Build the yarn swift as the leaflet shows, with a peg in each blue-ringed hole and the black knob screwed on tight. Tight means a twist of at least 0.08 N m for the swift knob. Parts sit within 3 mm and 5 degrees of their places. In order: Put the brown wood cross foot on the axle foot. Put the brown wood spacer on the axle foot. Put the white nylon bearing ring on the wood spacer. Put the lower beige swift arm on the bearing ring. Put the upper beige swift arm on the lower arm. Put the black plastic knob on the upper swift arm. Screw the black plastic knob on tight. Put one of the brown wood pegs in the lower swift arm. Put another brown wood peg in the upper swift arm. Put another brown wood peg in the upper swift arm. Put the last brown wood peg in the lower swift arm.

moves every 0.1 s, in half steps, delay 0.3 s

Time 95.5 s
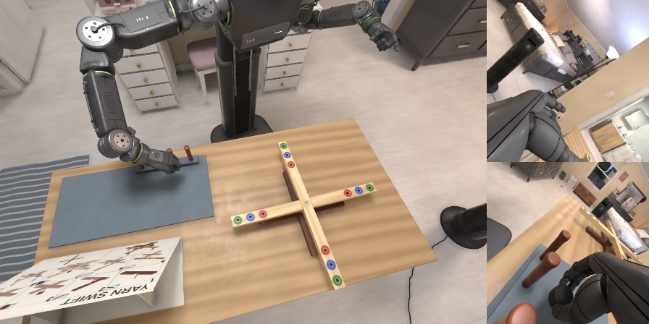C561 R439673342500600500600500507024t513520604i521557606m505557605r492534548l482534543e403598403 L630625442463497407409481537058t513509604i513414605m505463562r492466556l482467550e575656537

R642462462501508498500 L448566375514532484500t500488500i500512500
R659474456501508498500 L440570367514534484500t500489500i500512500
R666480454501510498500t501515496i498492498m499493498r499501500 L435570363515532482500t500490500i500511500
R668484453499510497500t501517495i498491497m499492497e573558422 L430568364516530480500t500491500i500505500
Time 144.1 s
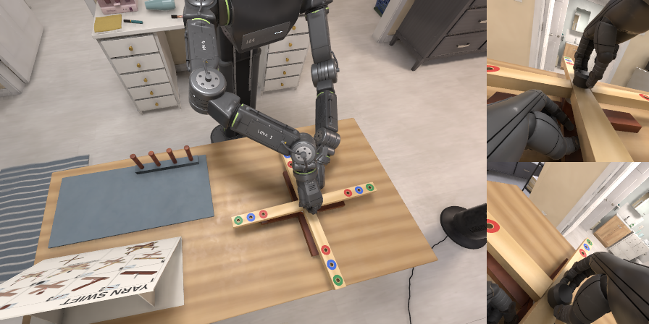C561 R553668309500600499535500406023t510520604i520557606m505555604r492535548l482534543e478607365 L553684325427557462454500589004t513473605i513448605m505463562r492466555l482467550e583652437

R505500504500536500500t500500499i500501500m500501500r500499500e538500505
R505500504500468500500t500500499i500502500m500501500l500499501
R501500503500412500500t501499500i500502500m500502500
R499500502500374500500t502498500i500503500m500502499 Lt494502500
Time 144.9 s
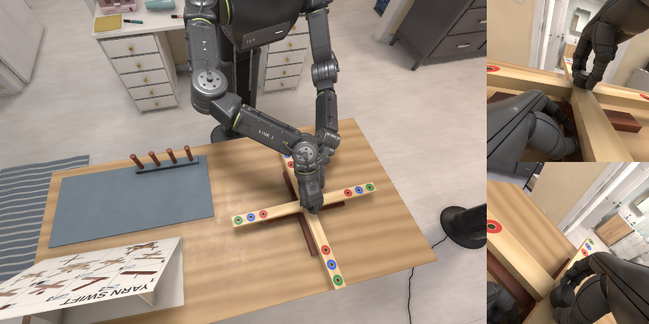C561 R553669310499600501544502410030t510517604i520560606m505559605r492535547l481534544e479607365 L553684325427557462454500589005t513473605i513448605m505463562r492466555l482467550e583651437

R503496499498410493500
R502498501500430494500m500499500r500500502 Li499499500
R501500503499442496500r500500502l500500501
R501500503499446497500l500500501
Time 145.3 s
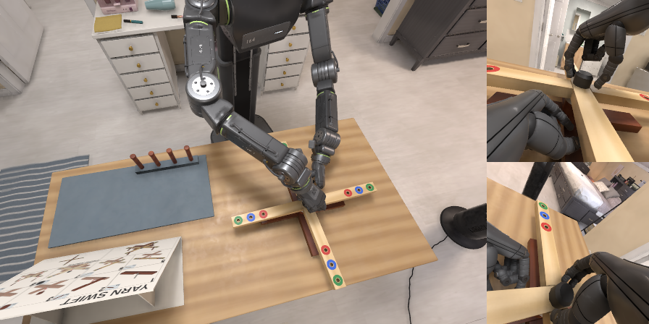C561 R553668309498600501591502459037t512514604i520564606m505565605r492534553l482533548e476611365 L553684325427557462454500589005t513473605i513448605m505463562r492466555l482467550e583651437

R501500503500448500500i500498500m500499500l500500502
R501500504500462500500t501504501i500494500m500495500
Rm500495500 Lt494503500
R500498506499508502500t501505500i500494500m500495500
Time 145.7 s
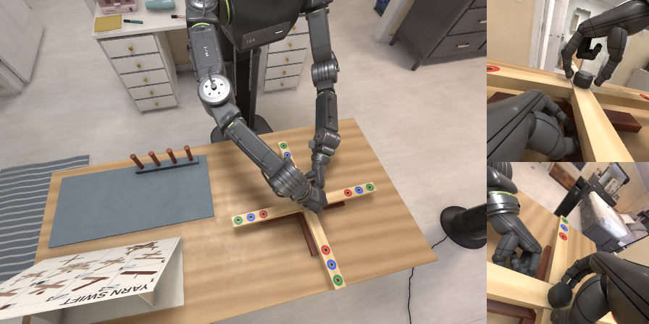C561 R553668309500600500600500491037t512514604i520564606m505564605r492534555l482533549e484614367 L553684325427557462454500589005t513473605i513448605m505463562r492466555l482467550e583651437

R496498505499536502500t500505500m500495500
R496498505500556500500t501511498i499495499m500496499l501500499e386506475 Lt494502500
R497498508499566497500t502524493i498488496m500491496r500500498l501500498
R499500508501580498500t504533486i497481493m499487493
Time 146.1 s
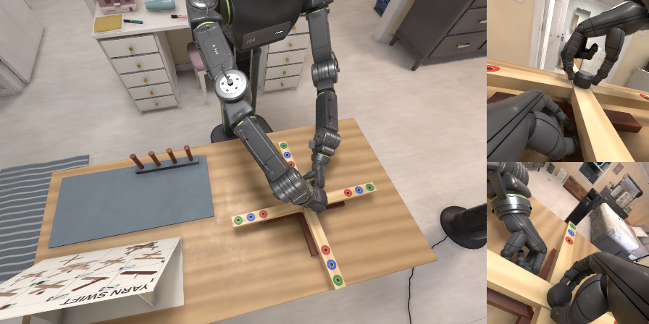C561 R554668309500600500600500500028t512517605i520558606m505558605r492534555l482533550e495612369 L553685325427557462454500589005t513473605i513448605m505463562r492466555l482467550e583651437

R499500508501598498500t504529489i498483494m499489495r500500497l501500498
R501500509501616498500t506527490i498482494m500489496l500500498e469470493
R504498508499632497500t507525491m500491497r500500498
R504498506499642497500t508522493i497486496m500493498r500500498l500500498
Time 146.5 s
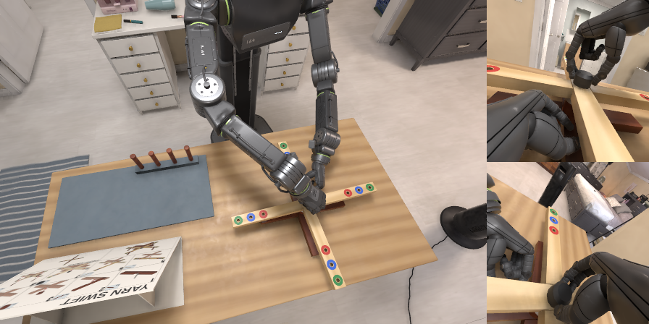C561 R553669309498600500593501463021t510522604i520558605m505554603r492534553l482533548e479612366 L553685325427557462454500589005t513473605i513448605m505463562r492466555l482467550e583652437

R505498504497650497500t508518495i497488497m500494499r500500498
R506498502494638498500t506512497i498492498m500497499e587494513
R506498502494596500500t501503500i500498500m500499500r500500501l500500501
R506498502496538501500t499500500i501500500m500501500 Li500500501
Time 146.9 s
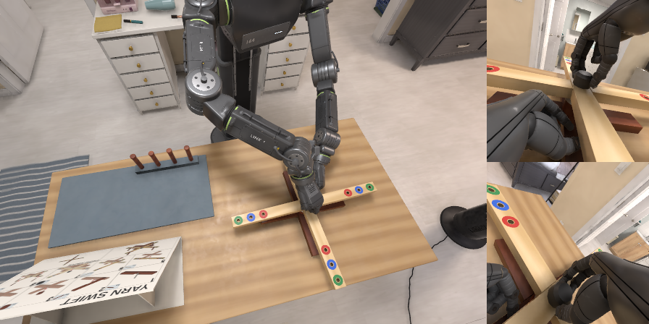C561 R552669309499600502555502417021t508522604i522557605m504554604r492533551l482533546e476608365 L553684325427557462454500589005t513473605i513448605m505463562r492466555l482467550e583652437

R504498501497466501500t501500500i501501500m500501500
R504500501499408502500t502500500i500502500m500502500
R501500503502372501500t502499500i500503500m500502500e433502492
R499498502500358500500t502495500i500505500m501506500r500500501l500500501 Li499499500
